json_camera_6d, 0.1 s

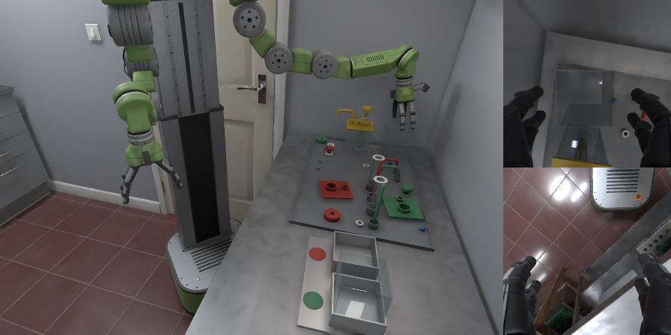R -281 59 842, 1 85 52, 89 -25 39, 126, tips 18 -74 147, 18 74 147, -18 74 147, -18 -74 147. L 627 -196 1234, 21 85 47, -16 51 -84, 113, tips 18 65 147, 18 -65 147, -18 -66 147, -18 65 147. Base. Camera 1454, -1 -86 -52
{"right": {"position": [-0.281, 0.059, 0.842], "rotation": [-0.461, -0.456, 0.761, 0.887, -0.248, 0.389], "gripper": 0.126, "thumb": [0.018, -0.074, 0.147], "index": [0.018, 0.074, 0.147], "middle": [-0.018, 0.074, 0.147], "ring": [-0.018, -0.074, 0.147]}, "left": {"position": [0.627, -0.196, 1.234], "rotation": [0.963, -0.101, -0.249, -0.165, 0.510, -0.844], "gripper": 0.113, "thumb": [0.018, 0.065, 0.147], "index": [0.018, -0.065, 0.147], "middle": [-0.018, -0.066, 0.147], "ring": [-0.018, 0.065, 0.147]}, "base": [0.000, 0.000, 0.000]}

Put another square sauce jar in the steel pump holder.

{"right": {"position": [-0.280, 0.058, 0.843], "rotation": [-0.461, -0.455, 0.762, 0.887, -0.246, 0.390], "gripper": 0.126, "thumb": [0.018, -0.074, 0.147], "index": [0.018, 0.074, 0.147], "middle": [-0.018, 0.074, 0.147], "ring": [-0.018, -0.074, 0.147]}, "left": {"position": [0.628, -0.171, 1.251], "rotation": [0.965, -0.109, -0.237, -0.148, 0.518, -0.842], "gripper": 0.106, "thumb": [0.018, 0.060, 0.148], "index": [0.018, -0.058, 0.148], "middle": [-0.018, -0.059, 0.149], "ring": [-0.018, 0.059, 0.149]}, "base": [0.000, 0.000, 0.000]}
